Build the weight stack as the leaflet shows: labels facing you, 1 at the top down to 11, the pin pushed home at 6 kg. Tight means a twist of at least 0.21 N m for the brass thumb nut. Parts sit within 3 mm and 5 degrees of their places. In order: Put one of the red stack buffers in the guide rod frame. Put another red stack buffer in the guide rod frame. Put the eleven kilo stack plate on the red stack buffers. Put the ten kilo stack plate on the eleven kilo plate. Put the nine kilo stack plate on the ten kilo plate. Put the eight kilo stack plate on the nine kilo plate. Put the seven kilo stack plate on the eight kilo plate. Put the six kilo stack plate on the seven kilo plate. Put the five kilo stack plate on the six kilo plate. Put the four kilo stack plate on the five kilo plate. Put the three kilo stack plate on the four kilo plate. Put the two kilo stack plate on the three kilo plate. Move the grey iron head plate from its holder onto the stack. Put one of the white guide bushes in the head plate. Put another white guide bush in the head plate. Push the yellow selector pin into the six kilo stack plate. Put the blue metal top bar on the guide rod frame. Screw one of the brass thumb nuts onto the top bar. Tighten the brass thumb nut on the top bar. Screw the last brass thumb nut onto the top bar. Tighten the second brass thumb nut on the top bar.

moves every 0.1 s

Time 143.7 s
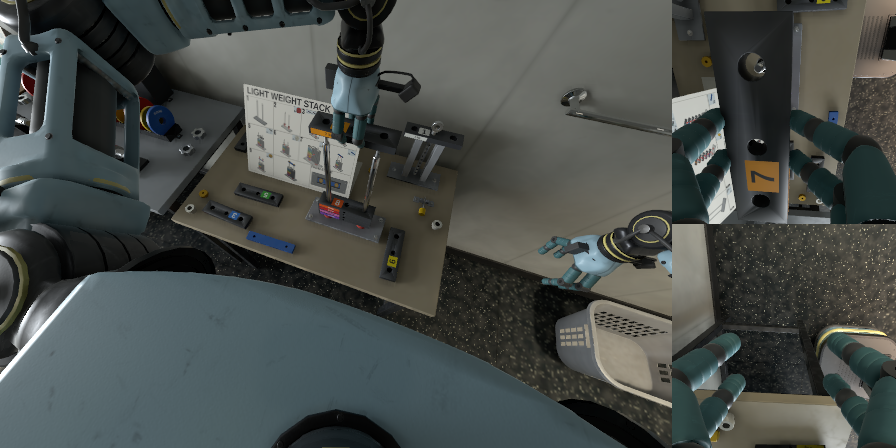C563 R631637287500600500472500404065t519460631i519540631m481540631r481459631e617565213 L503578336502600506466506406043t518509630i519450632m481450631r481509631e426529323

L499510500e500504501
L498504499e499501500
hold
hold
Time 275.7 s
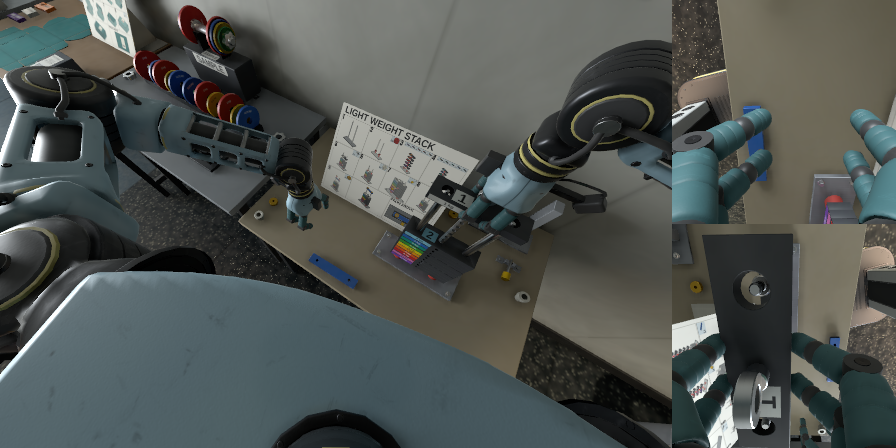C564 R558586298501600502443502418043t519451631i519510631m481510632r481451631e613542246 L475636323501600500556500583058t519557631i519483631m481483631r481558631e405551316

R500497497503500502500
R499497497504500501500
R499498497504500500500
R498498498503500498500
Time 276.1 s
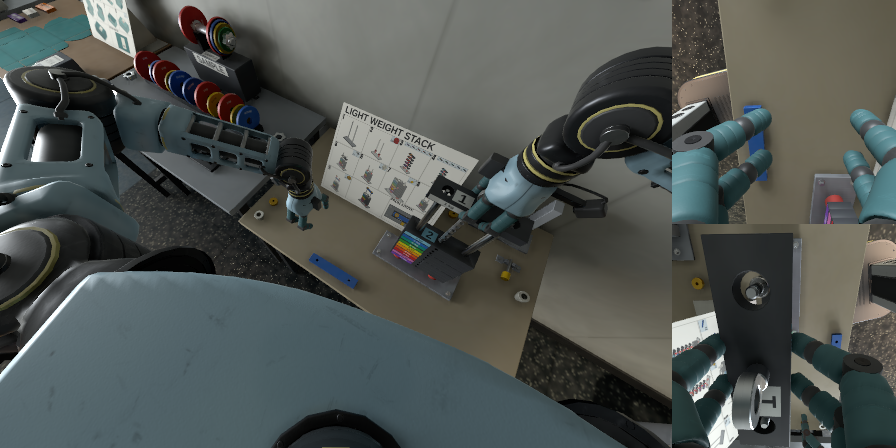C563 R558587297500600505443505418043t519451631i519510631m481510632r481451631e614543245 L475636323501600500556500583058t519557631i519483631m481483631r481558631e405551317

R498498499502500497500
R499498500500500496500
R499498500499500496500
R500499500498500497500
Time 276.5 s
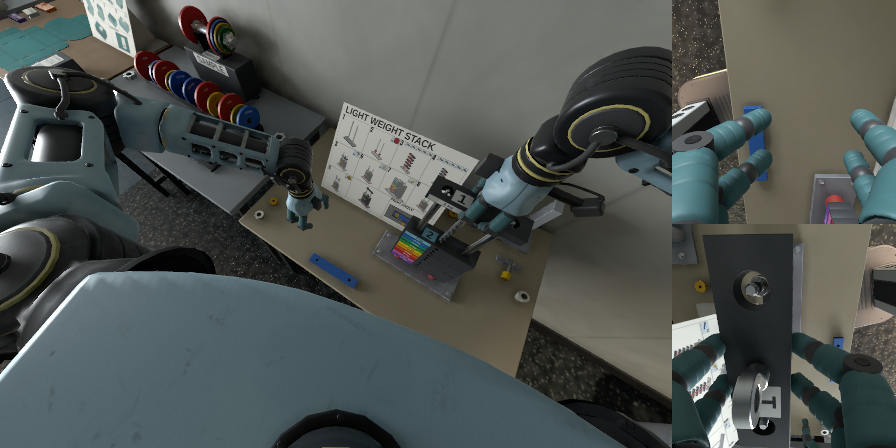C563 R558587298504600504443506418043t519451631i519510632m481510632r481451631e614542246 L475636323501600500556500583058t519557631i519483631m481483631r481558631e405551317

R500500499498500499500
R500499499
hold
hold
hold
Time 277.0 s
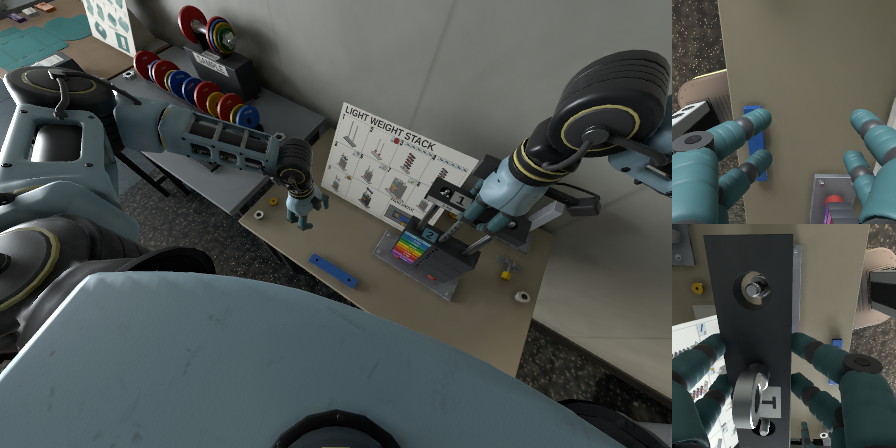C563 R558588298503600503443504418043t519451631i519510632m481510632r481451631e613543247 L475636323501600500556500583058t519557631i519483631m481483631r481558631e405551317

hold
R499504498
R499511498
R500512497
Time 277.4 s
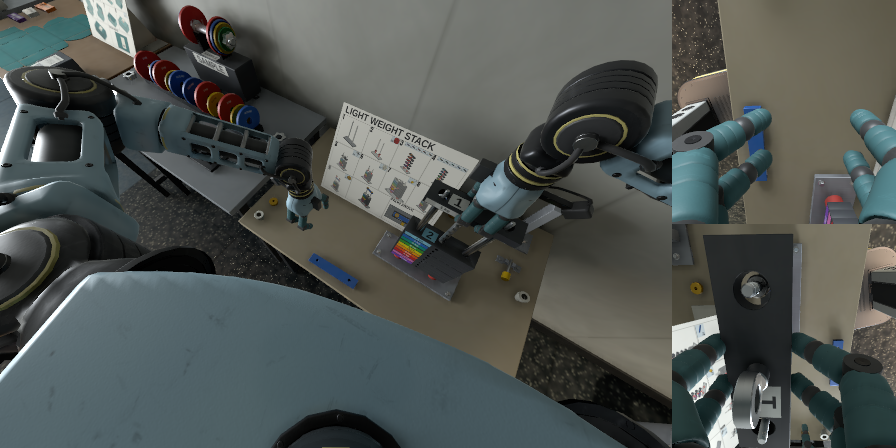C563 R557591298503600503443504418043t519451631i519510632m481510632r481451631e613543247 L475636323501600500556500583058t519557631i519483631m481483631r481558631e405551317

hold
hold
R499496498
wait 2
R499504498i499457465m499458465r499551488
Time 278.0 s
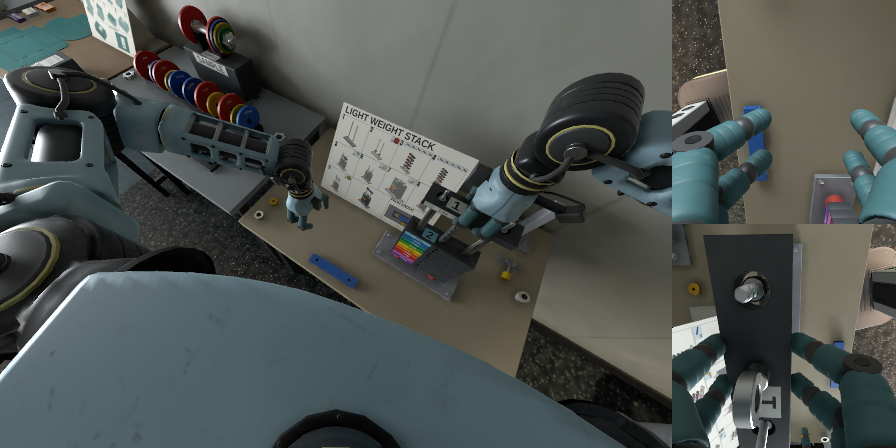C564 R558592297503600503443504418043t519452631i519510632m481510632r481451631e614544246 L475636323501600500556500583058t519557631i519483631m481483631r481558631e405551317

R500511498
R500511498i499457465m499458465r499551488
R500505498i499457465m499458465r499551488
Ri499458466m499458466r499551488
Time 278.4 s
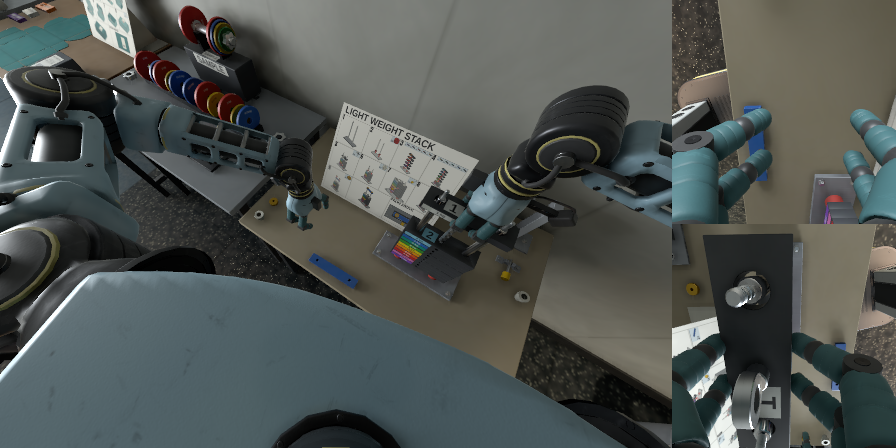C563 R558595298503600503443505418043t519451631i519510632m481510631r481451631e614546246 L475636323501600500556500583058t519557631i519483631m481483631r481558631e405551317

Ri499458466m499458466r499551488
Ri499458466m499458466r499551488
Ri499458466m499458466r499551488
R500499499i499458466m499458466r499551488
R500496499499499499500i499458466m499458466r499551488
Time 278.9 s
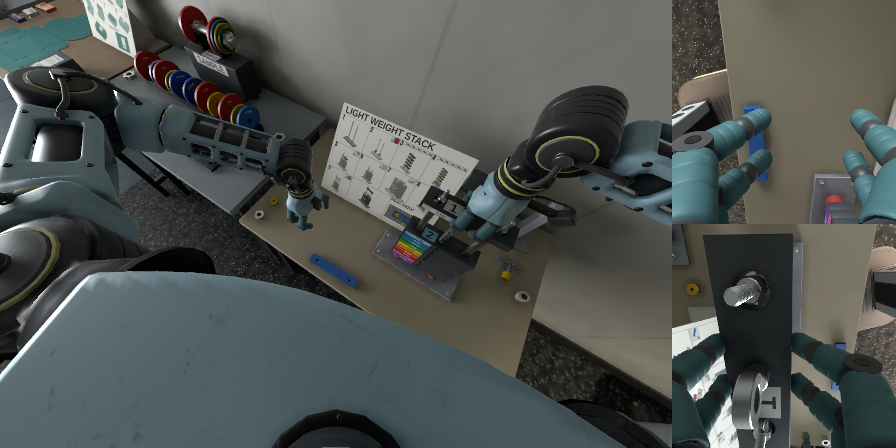C563 R558595298504600503443505418043t519451631i519510632m481510632r481451631e614546247 L475636323501600500556500583058t519557631i519483631m481483631r481558631e405551317

R500495499500499499500i499457466m499458466r499551488
R500495498502500499500i499457466m499458466r499551488
R500496498503500500500i499457465m499458465r499551488
R500496497504500501500i499457465m499458466r499551488
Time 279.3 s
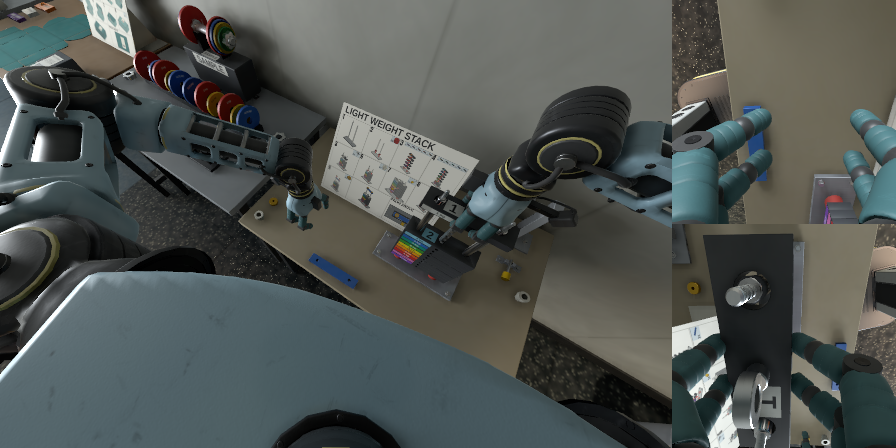C564 R557595297503600504444505417043t519451631i519510632m481510632r481451631e614546246 L475636323501600500556500583058t519557631i519483631m481483631r481558631e405551316

R501496498503500502500i499457465m499458466r499551488
R501496499502500503500i499457465m499457466r499551488
R500496500500500503500i499457465m499457465r499551488
R499496500499500502500i499457465m499457465r499551488
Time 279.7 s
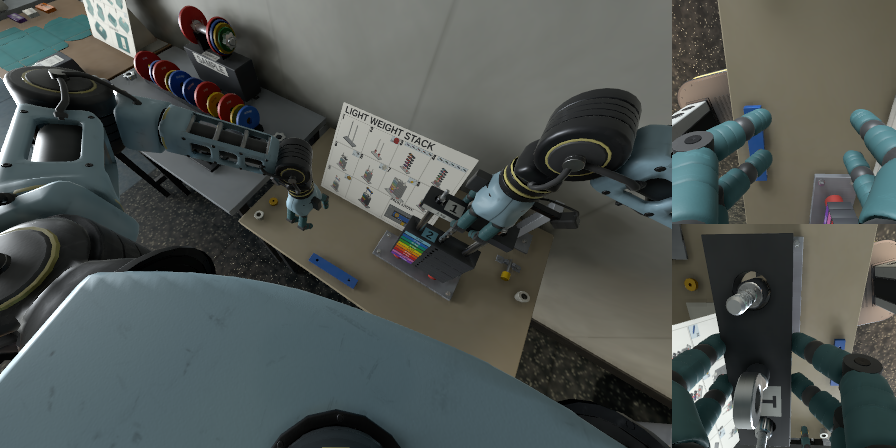C563 R558595298500600505444504417043t519452631i519510632m481510632r481451631e614546244 L475636323501600500556500583058t519557631i519483631m481483631r481558631e405551317

R499496499498500501500i499457465m499457465r498551488
R498496499497500499500i499457465m499457465r498551488
R498496498498500497500i499457465m499457465r498551488
R498497498499500496500i499457465m499457465r498551488
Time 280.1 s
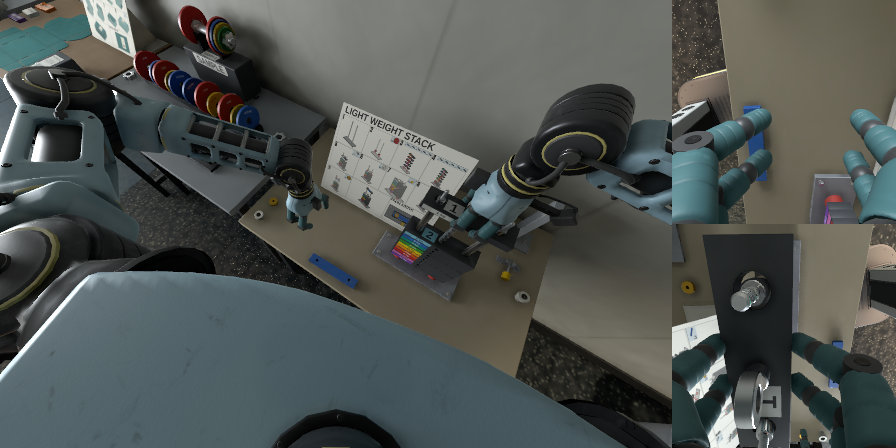C564 R558595298501600502444502417043t519451631i519510632m481510632r481451631e614546245 L475636323501600500556500583058t519557631i519483631m481483631r481558631e405551316

R498498498500500496500i499457465m499457465r498551488
R499500498i499457465m499457465r498551488
R499500498501500499500i499457465m499457465r498551488
Ri499457465m499457465r498551488
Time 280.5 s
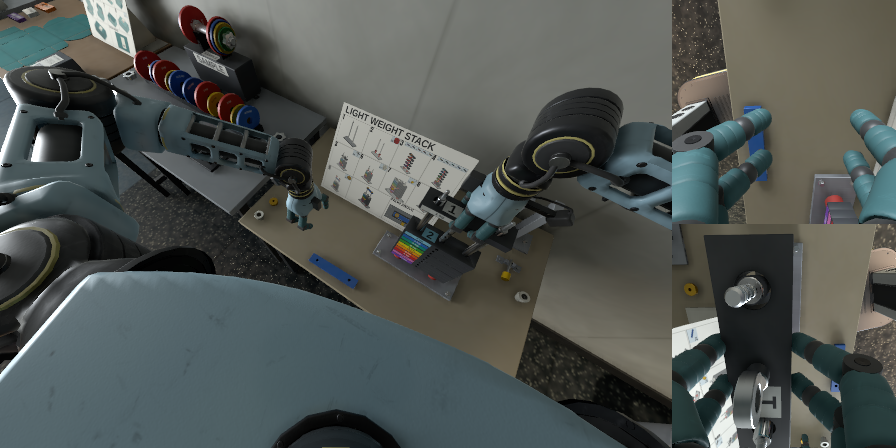C564 R558596298503600502444504417043t519451631i519511632m481510632r481451631e614546247 L475636323501600500556500583058t519557631i519483631m481483631r481558631e405551317

Ri499457465m499457465r498551488
Ri499457465m499457465r498551488
Ri499457465m499457465r498551488
Ri499457465m499457465r498551488
R499497498i499457465m499457465r498551488
R499504498i499457465m499457465r498551488e499499502
